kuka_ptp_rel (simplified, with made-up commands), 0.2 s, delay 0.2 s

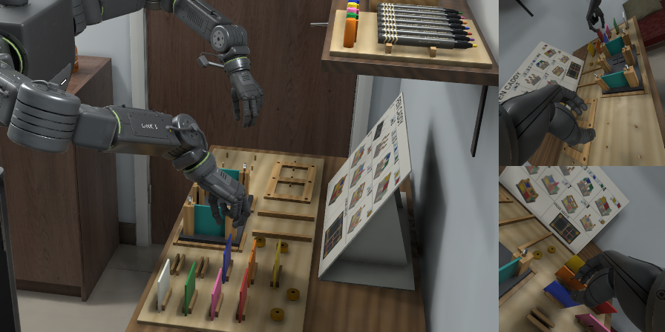R joints 99 51 -119 113 48 -53 79, 538 -193 128, 0 0 -100, 100 5 0, 18, tips 12 24 104, 20 55 105, 5 55 105, -8 33 55, -18 33 50. L joints 100 66 -113 108 98 -40 -15, 504 235 161, 0 0 -100, -63 77 0, 32, tips 13 -17 104, 20 -61 105, 5 -62 106, -9 -34 55, -18 -32 50. Torso joints 786. Base. Camera 726 -1442 868, -11 89 -44, 99 14 4

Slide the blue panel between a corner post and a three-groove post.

R: PTP_REL {A1 -0.13, A2 -0.06, A3 -0.04, A4 -0.03, A5 -0.19, A6 0.03, A7 0.16}
R: GRIP(17.8)
